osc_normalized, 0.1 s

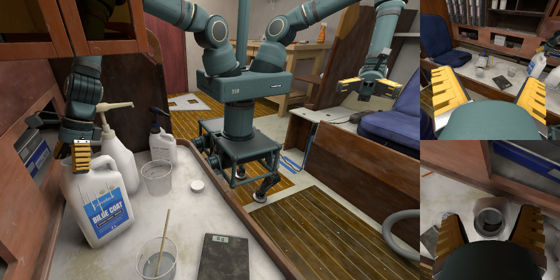R 362 -712 292, 24 -39 -89, -85 -52 0, 79. L 553 89 445, 46 -88 -7, -89 -46 -6, 87. Camera 881 -535 592, -80 34 -49, 39 92 0

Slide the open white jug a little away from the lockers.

[0.000, 0.000, 0.000, 0.000, 0.000, 0.000, 0.11, 0.000, 0.000, 0.000, 0.000, 0.000, 0.000, -1.00]
